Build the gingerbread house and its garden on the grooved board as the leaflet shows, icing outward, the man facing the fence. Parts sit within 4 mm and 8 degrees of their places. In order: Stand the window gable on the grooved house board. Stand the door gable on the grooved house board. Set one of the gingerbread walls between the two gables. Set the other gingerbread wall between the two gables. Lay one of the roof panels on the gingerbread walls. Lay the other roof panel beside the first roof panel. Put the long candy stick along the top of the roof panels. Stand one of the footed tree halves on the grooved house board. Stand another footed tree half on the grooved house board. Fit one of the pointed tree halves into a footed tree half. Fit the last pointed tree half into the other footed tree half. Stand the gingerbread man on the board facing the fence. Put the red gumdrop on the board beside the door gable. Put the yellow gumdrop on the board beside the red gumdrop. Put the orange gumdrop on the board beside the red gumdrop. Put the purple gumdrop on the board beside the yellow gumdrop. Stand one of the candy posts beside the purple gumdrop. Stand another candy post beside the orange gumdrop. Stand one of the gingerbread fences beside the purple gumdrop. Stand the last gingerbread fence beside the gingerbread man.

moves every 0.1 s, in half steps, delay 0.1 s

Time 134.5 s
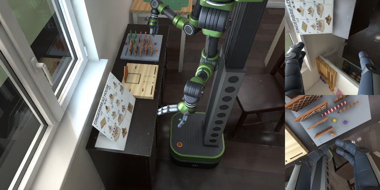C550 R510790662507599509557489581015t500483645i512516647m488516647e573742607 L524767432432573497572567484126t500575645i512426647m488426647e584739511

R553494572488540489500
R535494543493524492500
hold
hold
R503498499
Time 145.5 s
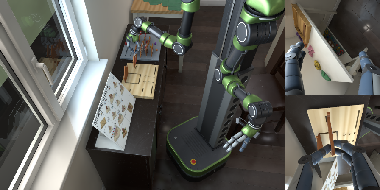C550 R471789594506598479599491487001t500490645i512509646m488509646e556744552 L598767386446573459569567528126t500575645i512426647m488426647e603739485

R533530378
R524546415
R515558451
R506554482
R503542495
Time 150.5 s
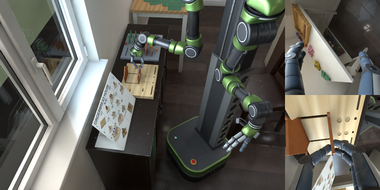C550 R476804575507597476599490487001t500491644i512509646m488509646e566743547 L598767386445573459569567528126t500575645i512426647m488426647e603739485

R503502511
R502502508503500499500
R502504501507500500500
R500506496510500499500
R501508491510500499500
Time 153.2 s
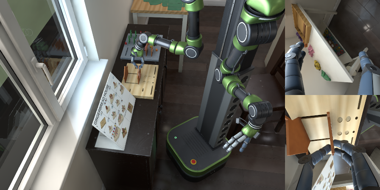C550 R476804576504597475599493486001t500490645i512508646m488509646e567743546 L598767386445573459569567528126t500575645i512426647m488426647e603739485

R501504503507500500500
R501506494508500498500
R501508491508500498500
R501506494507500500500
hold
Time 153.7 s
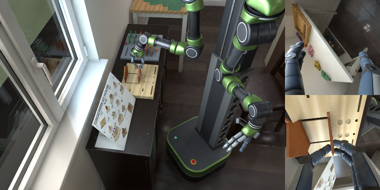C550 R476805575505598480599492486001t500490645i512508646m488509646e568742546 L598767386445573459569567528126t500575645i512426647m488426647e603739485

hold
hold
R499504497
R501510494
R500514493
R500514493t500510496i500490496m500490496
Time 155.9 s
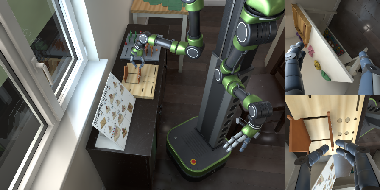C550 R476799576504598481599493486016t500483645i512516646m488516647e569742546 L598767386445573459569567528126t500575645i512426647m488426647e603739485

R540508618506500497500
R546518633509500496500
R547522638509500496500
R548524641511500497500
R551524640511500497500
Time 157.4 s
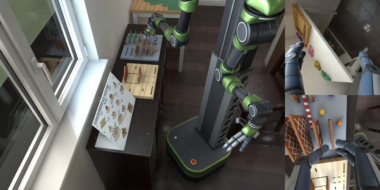C550 R501811653509600497598491485016t500483645i512516646m488516647e546741574 L598767386445573459569567528126t500575645i512426647m488426647e603739485

hold
hold
hold
hold
hold
R503514499502500501500
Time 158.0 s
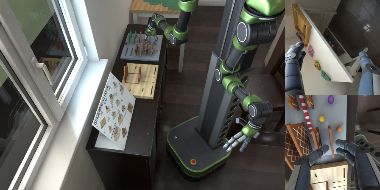C550 R502813655509600498598491485016t500483645i512516646m488516647e546741575 L598767386445573459569567528126t500575645i512426647m488426647e603739485

R504528498503500499500
R504540498
R502542497
R501536498
R501526498
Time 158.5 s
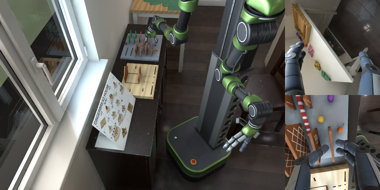C550 R502819655510600499598490485016t500483645i512516646m488516647e545741576 L598767386445573459569567528126t500575645i512426647m488426647e603739485

R501514498
hold
hold
Rt500503500i500496500m500496500
Rt500504500m500495500
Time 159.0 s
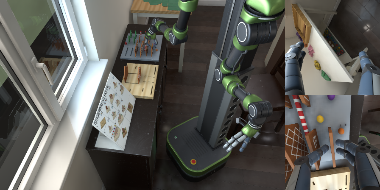C550 R502822655510600499598490485016t500483645i512516646m488515647e545740576 L598767386445573459569567528126t500575645i512426647m488426647e603739485

Ri500496500m500495500
Rt500504500i500495500m500495500
R501500498t500504500m500495500
Rt500504500i500495500m500495500
Rt500499500i500495500m500500499
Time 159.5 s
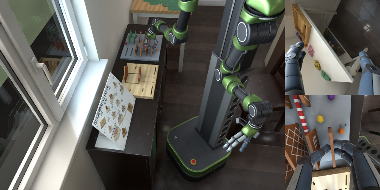C550 R502822655509600499598490485004t500488645i512510647m488509647e545740576 L598767386445573459569567528126t500575645i512426647m488426647e603739485

Rt500505498i500496499m500495498
Rt500511495i500493496m500491496
Rt500517492i500490494m500488494
Rm500488495
Ri500489495
hold
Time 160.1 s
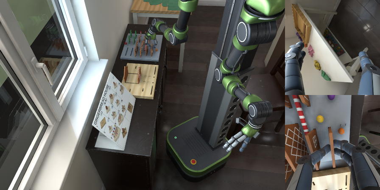C550 R502822655510600499598490485002t500489644i512508646m488508646e545740576 L598767386445573459569567528126t500575645i512426647m488426647e603739485

hold
hold
R502478501
R501456498
R500434488
R496420470500498500500
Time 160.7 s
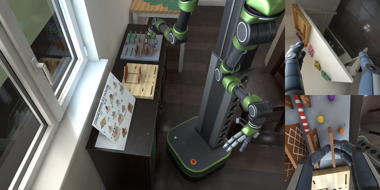C550 R502818655509600499598491485001t500490644i512508646m488508647e546741574 L598767386445573459569567528126t500575645i512426647m488426647e603739485

R487410446500494500500
R476404421500486500500
R459414403500470500500
R444430389500456500500t500513494m500487494
R432448382498442499500
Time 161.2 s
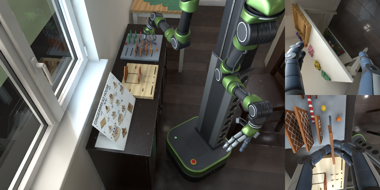C550 R497801642509600501599491495001t500490644i512508646m488508647e549743563 L598767386446573459569567528126t500575645i512426647m488426647e603739485

R424460380498434499500
R421468378497430501500
R420470379497428501500
R421472378497428501500
R420470379497428501500
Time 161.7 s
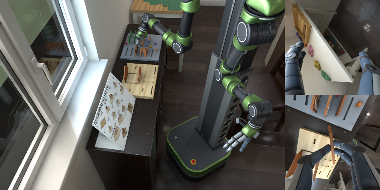C550 R482793617509599505591490540001t500490644i512508646m488508647e550744557 L598767386446573459569567528126t500575645i512426647m488426647e603739485

R420470379497430501500
R421474385497432501500
R432486398498440499500
R446500418497452501500
R466514448497470501500
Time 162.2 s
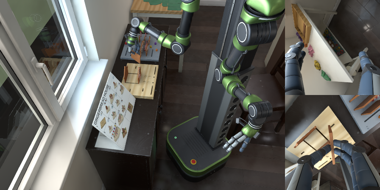C550 R467788594506599508563490577001t500490644i512508646m488508647e547743558 L598767386446573459569567528126t500575645i512426647m488426647e603739485

R483520474497484501500
R495516493
R501510498
hold
hold
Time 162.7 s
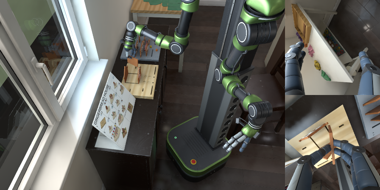C550 R464791589505600508555490583001t500490644i512508646m488508647e545743558 L598767386446573459569567528126t500575645i512426647m488426647e603739485

hold
R502500501498500496500
R501504503496500491500
R501518503496500491500
R499534502
R500554500499496497500
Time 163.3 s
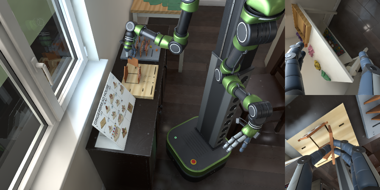C550 R464793590509599506554490583001t500490644i512508646m488508647e543743559 L598767386445573459569567528126t500575645i512426647m488426647e603739485

R501566498500490500500
R504562498500478500500
R504552498499468502500
R501542498499460502500
R499540497500458500500
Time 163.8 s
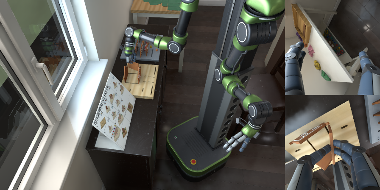C550 R464805589509599507543490590001t500490644i512508646m488508647e541743560 L598767386445573459569567528126t500575645i512426647m488426647e603739485

R500538496500456500500
R502538497500458500500
R502534497500468500500
R503532499500480500500t500513495i500488495m500486494
R503522499500490500500
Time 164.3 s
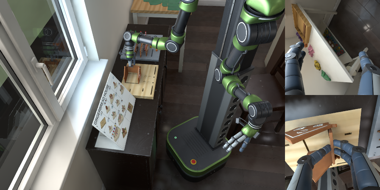C550 R463812589507599509518490598001t500490644i512508646m488508647e538742562 L598767386446573459569567528126t500575645i512426647m488426647e603739485

hold
hold
hold
R503502499
R501504498500500500500
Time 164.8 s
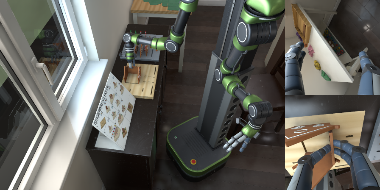C550 R463815589507599509514490599001t500490645i512508646m488508647e537742562 L598767386445573459569567528126t500575645i512426647m488426647e603739485

R501506498
R503508499
R503510499
R504514500
R504516500
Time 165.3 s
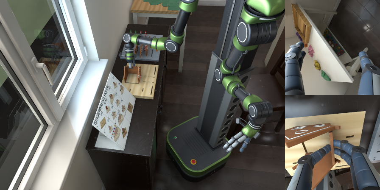C550 R463815589506599509514490599001t500490644i512508646m488508646e537742562 L598767386445573459569567528126t500575645i512426647m488426647e603739485

R504518500
R504520500
Rt500514494i500489495m500488495
R504518500
hold
hold
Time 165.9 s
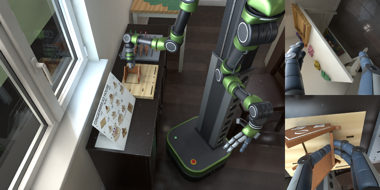C550 R463816588506599510514490599001t500491644i512509646m488508646e537742562 L598767386445573459569567528126t500575645i512426647m488426647e603739485

R504512500
R504506500
R504502500
R504498500
hold
R504498500500500500500
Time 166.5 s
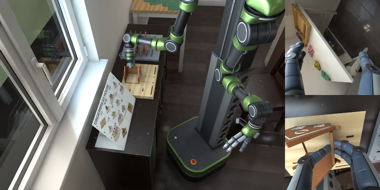C550 R463815588507599509514490599001t500490644i512509646m488509647e537742562 L598767386446573459569567528126t500575645i512426647m488426647e603739485

hold
hold
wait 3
R502500501
R502502501
R502504501
